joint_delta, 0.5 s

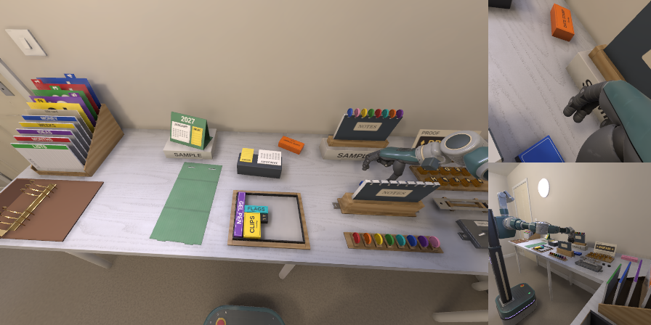R joints 68 73 -76 69 117 -57 -48, 556 -447 85, -5 8 -100, 83 56 0, 62, tips 15 9 124, 24 85 125, 7 85 125, -10 40 66, -21 39 59. Torso joints 633. Base. Camera 131 -1 593, 67 4 -74, 6 -100 0

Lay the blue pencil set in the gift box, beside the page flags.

R500502487333492565644501t500500500i500501500m500500500r500500499l500500499 T501 B500500500
